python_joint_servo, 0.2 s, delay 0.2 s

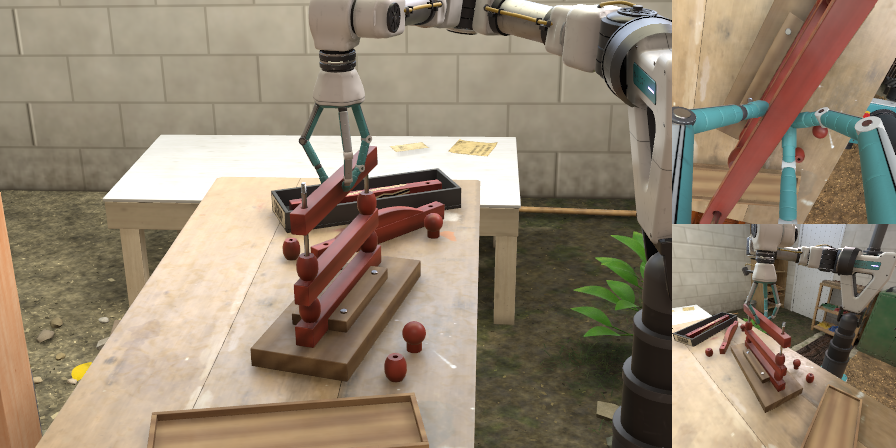R joints 97 58 -84 123 97 -96 -95, 512 -232 974, 1 2 -100, -94 34 0, 16, tips 0 -23 199, 3 9 195, -4 9 195. Torso joints 315. Base. Camera 494 1457 1612, 2 -92 -39, -100 0 -4
arm.servo_j([1.699, 1.013, -1.461, 2.139, 1.689, -1.671, -1.664])
arm.gripper.move(0.016)
arm.move_thumb(0.000, -0.023, 0.199)
arm.move_index(0.003, 0.009, 0.195)
arm.move_middle(-0.004, 0.009, 0.195)
torso.move(0.315)
base.move(0.000, 0.000, 0.000)

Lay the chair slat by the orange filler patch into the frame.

arm.servo_j([1.645, 1.019, -1.483, 2.149, 1.628, -1.628, -1.668])
arm.gripper.move(0.039)
arm.move_thumb(0.000, 0.019, 0.181)
arm.move_index(-0.018, -0.025, 0.177)
arm.move_middle(0.018, -0.022, 0.178)
